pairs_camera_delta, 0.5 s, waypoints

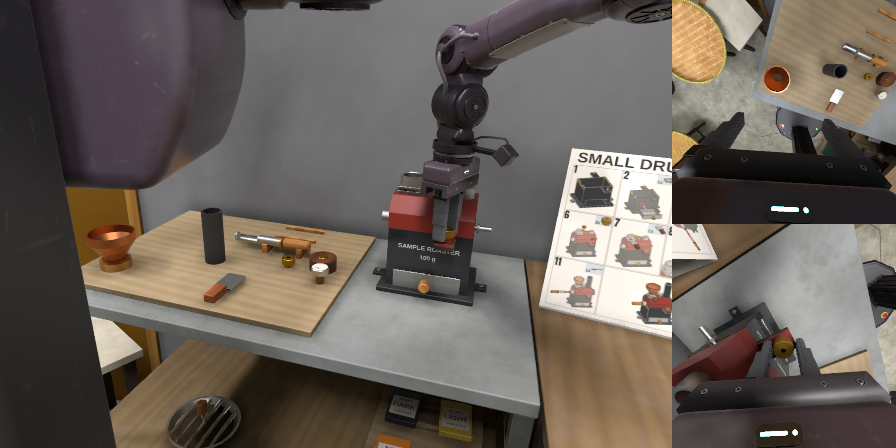R 185 11 787, -2 93 36, -65 26 -72, 33. L -414 -224 800, -2 93 36, 100 4 -5, 110. Base. Camera 439, 2 -93 -36

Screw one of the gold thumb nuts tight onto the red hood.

R: position x=+0 y=+0 z=+0 rotation rx=+1.2 ry=-62.2 rz=-23.7 | L: position x=+0 y=+0 z=+0 rotation rx=-0.1 ry=+0.0 rz=-0.1
